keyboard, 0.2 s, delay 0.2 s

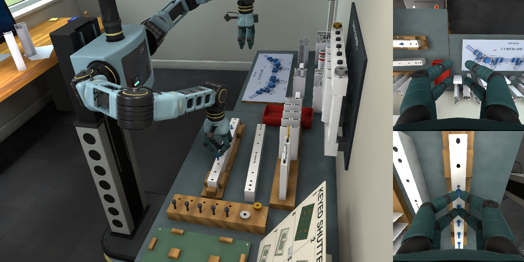R 2 742 978, 0 100 0, -96 0 29, 1, tips 19 -8 131, 19 9 131, -19 5 130, -19 -6 130. L 158 544 1438, 0 100 0, 29 0 96, 22, tips 19 19 131, 19 -19 131, -19 -19 131, -19 19 131. Base. Camera 834, -6 56 83, 99 10 0

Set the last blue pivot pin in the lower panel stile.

R> a1 f4 x1
